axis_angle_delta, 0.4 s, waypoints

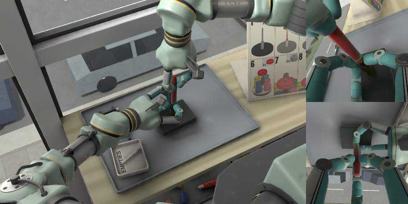R 518 22 161, 2 1 -100, 44 90 2, 10, tips 0 -13 146, 11 6 146, -11 7 147. L 529 19 71, 25 -91 -34, -96 -27 0, 6, tips 0 20 132, 5 -4 133, -5 -5 133. Base. Camera -8 326 832, 57 -26 -78, -44 -90 -2

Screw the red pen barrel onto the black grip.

right position: 0.0 0.0 0.1; rotation: 0.01 0.00 -1.00 17.3; gripper: 1.1; thumb: 0.0 -0.2 0.0; index: 0.2 0.1 0.0; middle: -0.2 0.1 0.0
left position: 0.0 0.0 0.0; rotation: -0.46 -0.85 0.25 0.1; gripper: 1.2; thumb: 0.0 -1.9 -1.4; index: -2.5 1.5 -2.7; middle: 2.2 1.4 -2.6
base: 0.0 0.0 0.0
